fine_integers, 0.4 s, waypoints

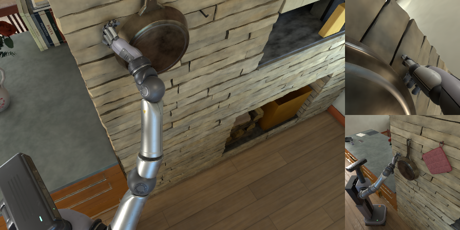R 569 -69 1697, 95 29 12, -31 80 52, 0, tips 54 80 67, 19 67 88, 4 70 93, -11 66 89. Camera 37 -394 2170, 52 18 -84, 32 -95 0
56871,-6901,169685,1915,14747,6870,0,5384,8014,6712,1944,6723,8798,360,7027,9340,-1111,6599,8907

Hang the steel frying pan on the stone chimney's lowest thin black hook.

57358,-7090,168335,1479,14478,6534,0,5385,8010,6713,1930,6851,8904,411,7081,9349,-1105,6568,8925
